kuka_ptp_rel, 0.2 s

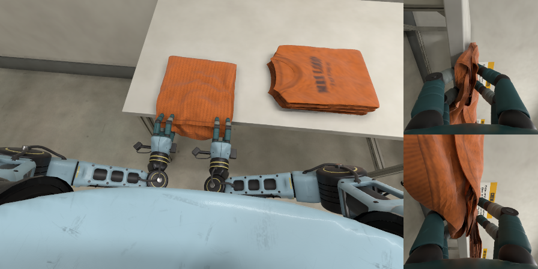R joints 30 19 -106 89 -60 -93 115, 415 -34 811, 100 0 -2, 2 0 100, 15, tips 19 -14 131, 19 17 131, -19 18 131, -19 -18 131. L joints 25 42 -99 101 -70 -85 -58, 415 161 811, 100 0 -1, 1 0 100, 7, tips 18 9 131, 19 -15 132, -19 -14 131, -19 11 131. Torso joints 713. Base. Head 6 66. Camera 111 7 1390, 40 4 -91, 10 -99 0

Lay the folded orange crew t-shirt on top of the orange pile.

R: GRIP(5.1)
R: SET_thumb({thumb_x 0.0, thumb_y 4.0, thumb_z 0.0})
R: SET_index({index_x 0.0, index_y -3.1, index_z 0.0})
R: SET_middle({middle_x 0.0, middle_y -2.8, middle_z 0.0})
R: SET_ring({ring_x 0.0, ring_y 2.8, ring_z 0.0})
L: GRIP(0.0)
L: SET_thumb({thumb_x 0.0, thumb_y -3.0, thumb_z 0.4})
L: SET_index({index_x 0.0, index_y 2.0, index_z 0.1})
L: SET_middle({middle_x 0.0, middle_y 2.7, middle_z 0.0})
L: SET_ring({ring_x 0.0, ring_y -2.7, ring_z 0.0})
